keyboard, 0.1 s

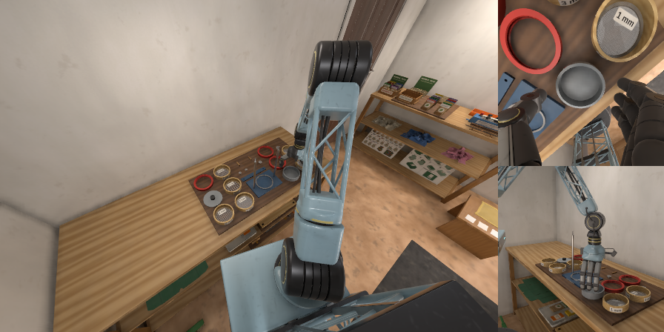R 279 790 698, 0 100 0, 96 0 -30, 125, tips 0 -76 176, 30 73 178, 0 73 178, -30 73 178. Head -17 48. Camera 884, 0 74 67, 100 0 0

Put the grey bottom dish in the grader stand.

> f5
